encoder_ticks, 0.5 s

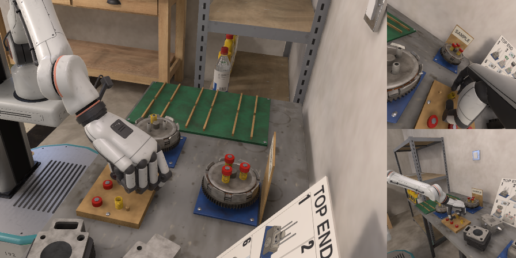R joints 50 33 81 27 45 -74, 610 -481 820, 6 -2 -100, 98 -21 6, 16, tips 24 40 155, 25 93 156, 9 62 105, -14 58 94, -30 55 85. Torso joints 335. Camera 804 -1033 1374, -12 82 -56, 98 17 5
2611,2419,2969,2352,2559,1210,16,24,40,155,25,93,156,9,62,105,-14,58,94,-30,55,85,335

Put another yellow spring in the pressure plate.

2611,2419,2969,2352,2559,1210,5,24,47,155,26,83,157,9,62,105,-14,58,94,-30,55,84,335
